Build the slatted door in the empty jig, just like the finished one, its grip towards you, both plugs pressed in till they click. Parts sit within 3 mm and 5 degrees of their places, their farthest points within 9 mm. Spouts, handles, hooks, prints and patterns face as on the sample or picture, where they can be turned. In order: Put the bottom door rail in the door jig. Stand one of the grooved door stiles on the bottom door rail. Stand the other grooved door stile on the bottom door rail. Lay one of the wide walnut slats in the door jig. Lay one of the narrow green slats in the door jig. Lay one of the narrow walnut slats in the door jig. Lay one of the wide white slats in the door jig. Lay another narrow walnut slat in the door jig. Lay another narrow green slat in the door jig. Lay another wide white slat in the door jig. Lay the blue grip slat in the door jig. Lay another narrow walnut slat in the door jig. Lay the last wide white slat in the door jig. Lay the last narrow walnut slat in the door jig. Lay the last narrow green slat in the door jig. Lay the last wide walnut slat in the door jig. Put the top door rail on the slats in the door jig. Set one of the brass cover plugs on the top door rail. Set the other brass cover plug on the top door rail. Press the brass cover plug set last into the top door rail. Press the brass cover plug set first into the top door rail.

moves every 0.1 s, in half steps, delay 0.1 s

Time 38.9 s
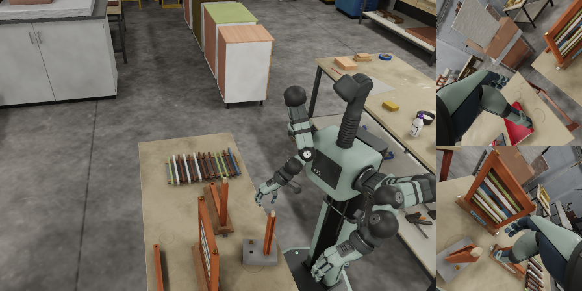C537 R554761504500600503401500484042t513512605i520566605m506567605r491534555e579661550 L581707391500600500598500522081t513510603i518411604m503411605r489410602e657673438

R517530494
R502522500
hold
R501500506
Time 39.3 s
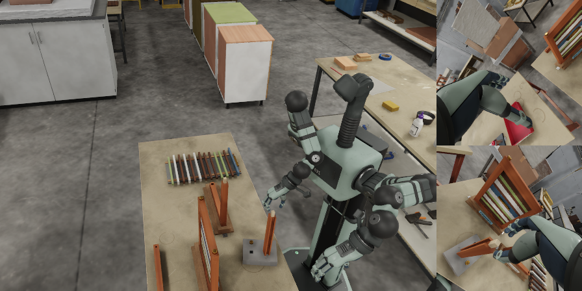C537 R563765501500600503402501479042t513512605i520566605m506567605r491534555e579664545 L581707391500600500598500522081t513510603i518411604m503411605r489410602e657673438

hold
hold
hold
hold
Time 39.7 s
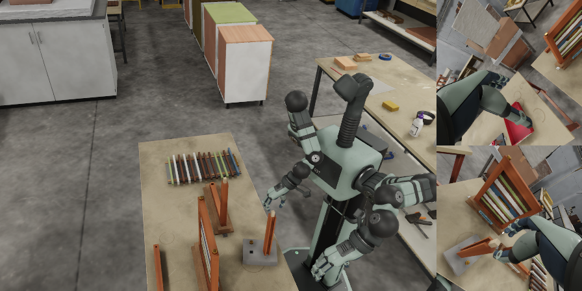C537 R563765501500600503402500479042t513512605i520566605m506567605r491534555e579664545 L581707392500600500598500522081t513510603i518411604m503411605r489410602e657673438

hold
hold
R502498504
hold
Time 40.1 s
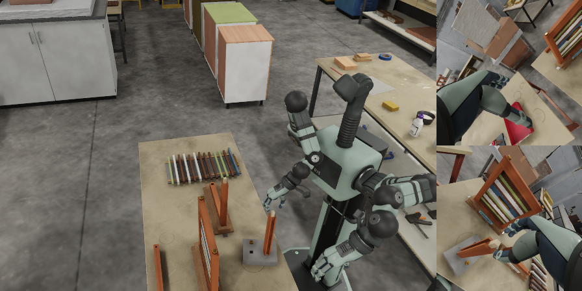C537 R563765501500600503402501479042t513512605i520566605m506567605r491534555e579664545 L581707391500600500598500522081t513510603i518411604m503411605r489410602e657673438

hold
hold
R500500504
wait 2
R500498504
hold
R500506504
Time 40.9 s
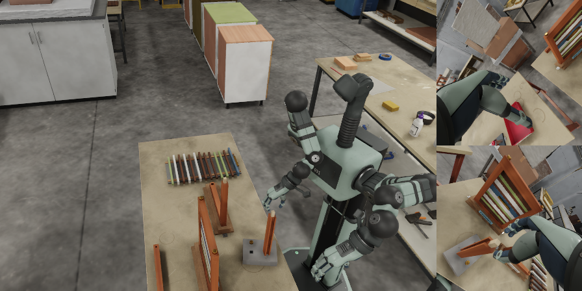C537 R563765501500600503402501479042t513512605i520566605m506567605r491534555e579664545 L581707391500600500598500522081t513510603i518411604m503411605r489410602e657673438

R500520502
R500530500
R500534500
R502536502
